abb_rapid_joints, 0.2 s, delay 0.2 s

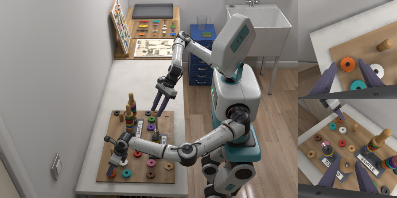R joints 119 20 -98 109 -88 65 56, 460 42 232, 40 29 -87, 58 -81 -1, 46. L joints 81 37 -80 57 -101 68 6, 690 308 62, 37 -9 -93, -25 -97 0, 64. Torso joints 364. Base. Camera 386 1319 1335, 7 -78 -62, -100 -6 -4
T_ROB_R: MoveAbsJ [118.8,20.4,-98.2,108.8,-88.1,65.2,56.4], vmax, fine, tool0;
T_ROB_R: g_MoveTo 45.7;
T_ROB_L: MoveAbsJ [81.3,37.2,-80.0,57.4,-100.8,68.3,5.6], vmax, fine, tool0;
T_ROB_L: g_MoveTo 64.4;
Set_torso [364.4];
Set_base [0.0,0.0,0.0];

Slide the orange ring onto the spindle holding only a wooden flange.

T_ROB_R: MoveAbsJ [116.6,20.3,-100.2,110.4,-91.9,63.3,58.6], vmax, fine, tool0;
T_ROB_R: g_MoveTo 35.9;
T_ROB_L: MoveAbsJ [78.8,36.6,-80.3,56.3,-101.3,65.5,5.2], vmax, fine, tool0;
